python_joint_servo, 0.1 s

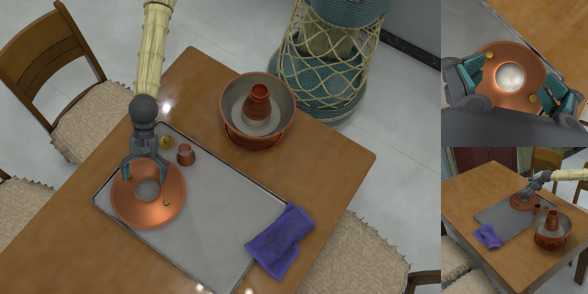R joints 109 52 55 64 112 35 -3, 1026 -581 893, 66 9 -74, 14 -99 0, 108. Torso joints 521. Camera 1433 -249 2181, -40 -8 -91, -21 98 0
arm.servo_j([1.898, 0.912, 0.952, 1.114, 1.952, 0.615, -0.059])
arm.gripper.move(0.108)
torso.move(0.521)

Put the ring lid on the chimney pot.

arm.servo_j([1.857, 0.890, 0.967, 1.076, 1.970, 0.599, -0.080])
